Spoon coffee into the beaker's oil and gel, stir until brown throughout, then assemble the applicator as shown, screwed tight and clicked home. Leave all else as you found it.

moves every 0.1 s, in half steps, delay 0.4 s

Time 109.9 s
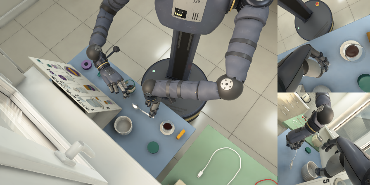C565 R465745361521582447560446441060t515509625i523585626m507584625r490540566l479539560e447729476 L500776344474578444462438431000t515459624i524448625m506447625r490457556l478458551e568690339

hold
Lt501491497i499505498m500504498
Lt500497499i500502499m500501499
Lt500501500i500499500m500499500
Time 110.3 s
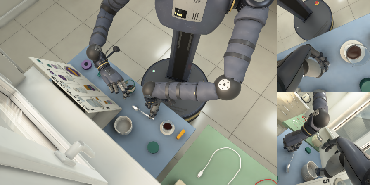C565 R465745361521582447560446441060t515509625i523585626m507584625r490540566l479539560e447729476 L500781344474578444462438431000t515459624i524448625m506447625r490457556l478458551e568693341

Lt500502500i500498500m500498500
Lt500503500i500496500m500497500
Lt500504500i500496500m500496500
Lt500509500i500490500m500491500r500500503l500502504
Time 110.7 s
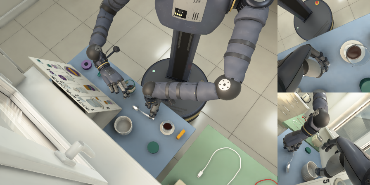C565 R466745361521582447560446441060t515509625i523585626m507584625r490540566l479539560e447729476 L500781344474578444462438431000t515460624i525448625m506447625r490457556l478458551e568693341

Lt500507500r500501504l500501503
Li499494500r500502507l501502506
Lr500501504l501500503
Lr500499503l500500503
